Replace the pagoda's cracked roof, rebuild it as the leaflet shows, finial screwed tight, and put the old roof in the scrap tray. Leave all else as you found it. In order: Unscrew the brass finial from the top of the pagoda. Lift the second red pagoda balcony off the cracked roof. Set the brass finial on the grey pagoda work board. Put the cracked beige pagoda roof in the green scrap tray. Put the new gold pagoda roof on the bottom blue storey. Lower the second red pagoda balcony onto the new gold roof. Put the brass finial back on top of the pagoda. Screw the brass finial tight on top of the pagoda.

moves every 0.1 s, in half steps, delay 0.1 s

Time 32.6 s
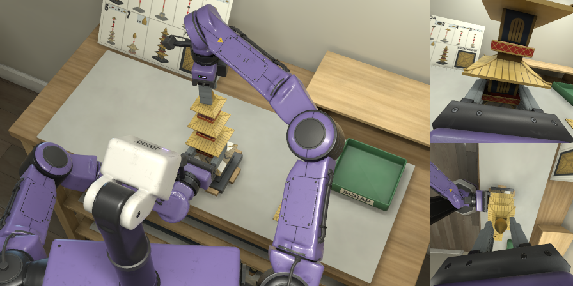C554 R491778485500600500538500592036e542729418 L493830489545500589589500455057e404777434

R500500500500636500500
R500500500500636500500
R500500500500636500500
R500500500500636500500
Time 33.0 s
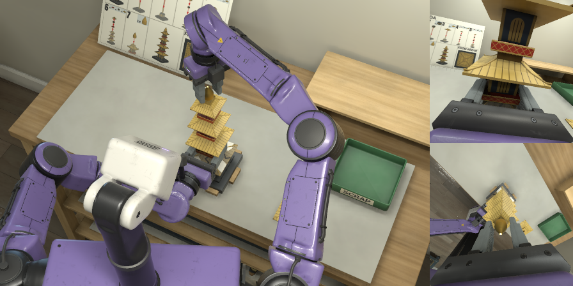C554 R491778484500600500592500538036e542729418 L493830489545500589589500455057e404777434

R500500500500638500500
R500500500500630500500
R500500500500594500500
R500500500500544500464
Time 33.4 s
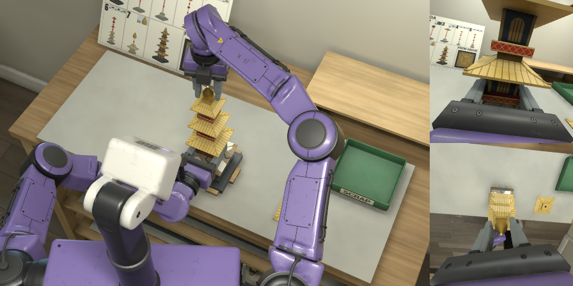C554 R491778485500600500593500463036e543730419 L493830489545500589589500455057e404777434

R500500500500474500500
R500500500500418500500
R500498500500380500500
R500498500500366500500
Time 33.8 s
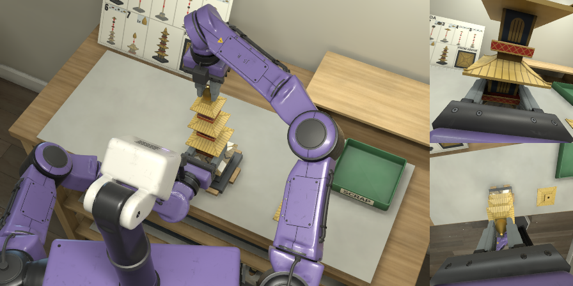C554 R491778485500600500597500477025e543730418 L493830489545500589589500455057e404777434

R500498500500364500500
R502498500500364500500
R502498500500364500500
R502498500500364500500
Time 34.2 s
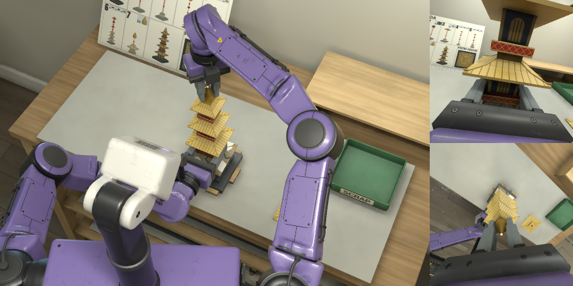C554 R491778485500600500585500552025e542729418 L493830489545500589589500455057e404777434

R502496500502364500500
R502496500502366500500
R504496500502366500500
R504496500500366498500
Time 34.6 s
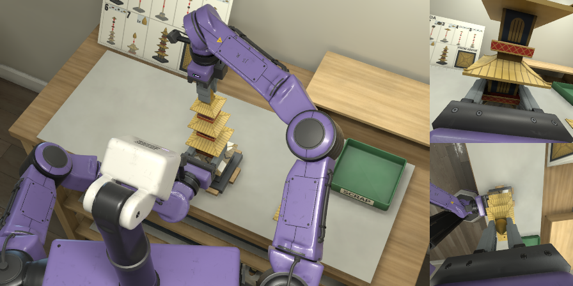C554 R491778484500600500524500597025e542729418 L493830489545500589589500455057e404777434

R504496502500364498500
R504496502502364498500
R504494502502364500500
R502496502500364500500
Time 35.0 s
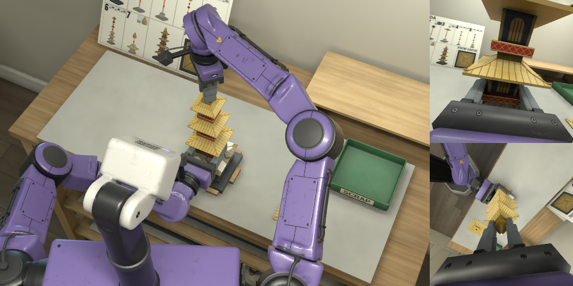C554 R491777484500600500449500586025e542728418 L493830489545500589589500455057e404777434

R502498502500364500500
R502498502500372498500
R502498502502408500500
hold
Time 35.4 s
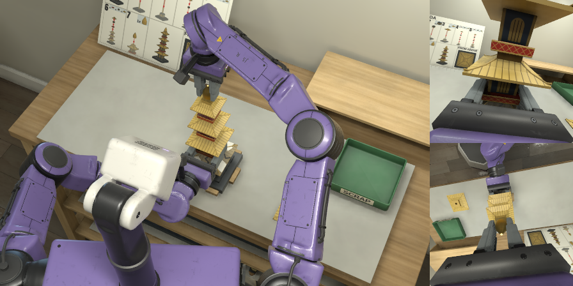C554 R491777484500600500404500526025e542728418 L493830489545500589589500455057e404777434

hold
hold
R502498502500500498500
hold
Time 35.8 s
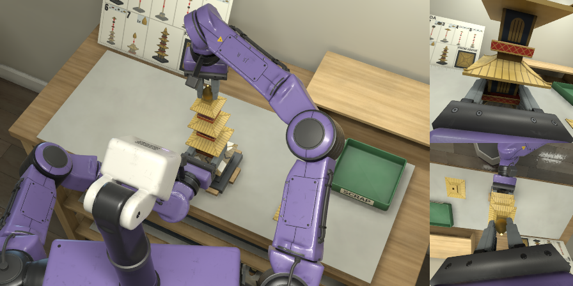C554 R491777484500600500401500513025e542728418 L493830489545500589589500455057e404777434

hold
hold
R502482504502504500500
R508466505502508500500
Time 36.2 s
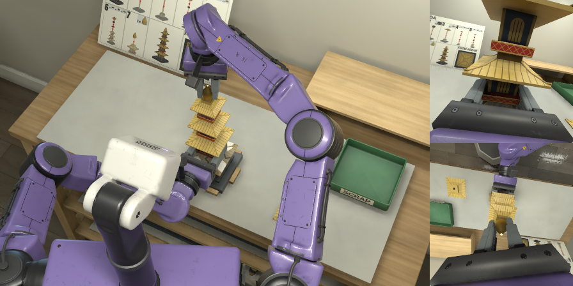C554 R491777484500600500401500513025e541728418 L493830489545500589589500455057e404777434

R528460504502520500500
R554468503500532500500
R592486502500548500500
R620500504500558502500
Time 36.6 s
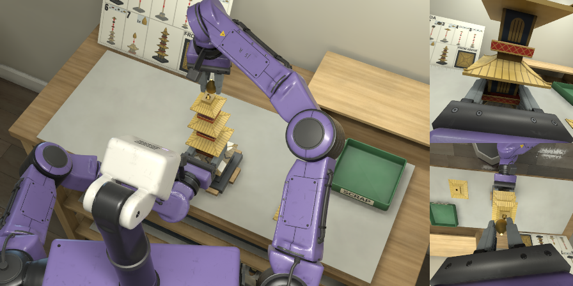C554 R496771485500600501403500525025e545725415 L493830489545500589589500455057e404777434

R638516504500566502500
R642526504500570500500 L500498500
R638542504498574500500 L500492500
R630556503498578500500 L500480500
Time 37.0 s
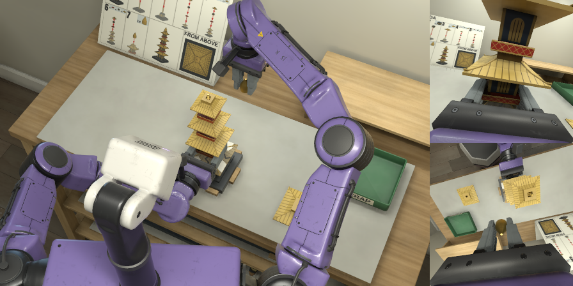C554 R518774485500600501419499559025e559728410 L493830489545500589589500455057e403777434

R614580502500578500500 L500458500
R598598502500578500500 L500438500
R574620500500574500500 L500422500
R554630501500572500500 L500414500
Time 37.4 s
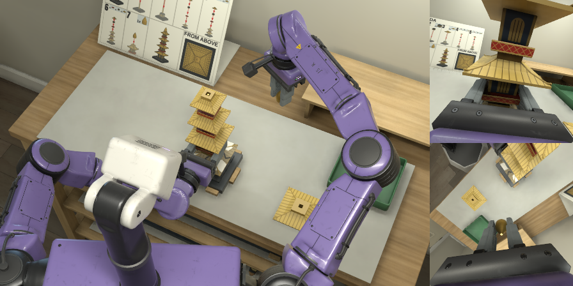C554 R537788486499600500453499588025e569735407 L493824489545500589589500455057e401772435

R538638501500568500500 L500410500
R528640500500564500500 L498410500
R524642500502562500500 L500408500
R522642500502562500500 L500408500
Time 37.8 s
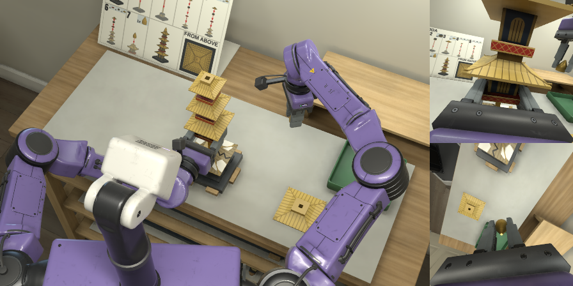C554 R544811486500600500490500600025e574745408 L493809489545500589589500455057e397763435

R522642500502562500500 L500408500
R520640502502562500500 L500410500
R520632502502558500500 L498410500
R516618501502550500500 L500410500
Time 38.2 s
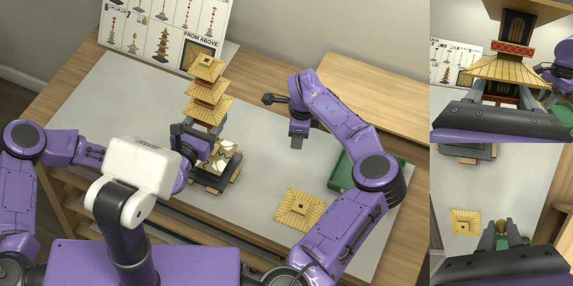C554 R548835486500600500526500597025e574756410 L493794489545500589589500455057e394754435

R512592501500534500500 L500410500
R506568501500520500500 L500410498
R502550500 L500412500
R500538500502504500500 L498420500
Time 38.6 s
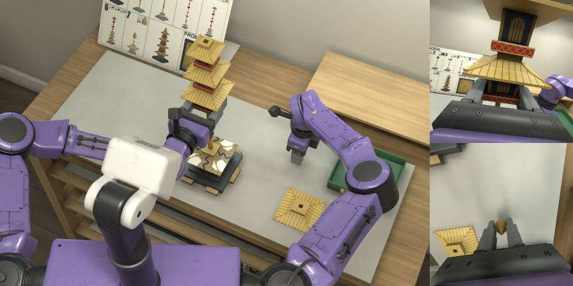C554 R550850486500600500544500590025e572763412 L493780489545500589589500455057e391746433

R500524500 L500436498
R500510500 L500456498
L500474498
hold
